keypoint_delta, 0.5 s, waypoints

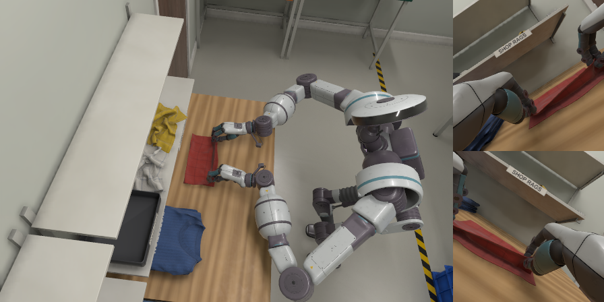R 40 1372 1059, -63 78 1, -78 -63 1, 0, tips 23 57 152, 31 73 154, 5 65 154. L 34 1374 825, -62 78 12, 77 63 -14, 0, tips 17 -59 151, 35 -60 154, 6 -74 153. Base. Camera 2194, 5 81 58, 100 -7 0

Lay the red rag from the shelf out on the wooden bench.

R497504500500500500500500500t501517492i499488496m501492496 L501505499502501501502501501t506485494i494512495m501504499 B500500500
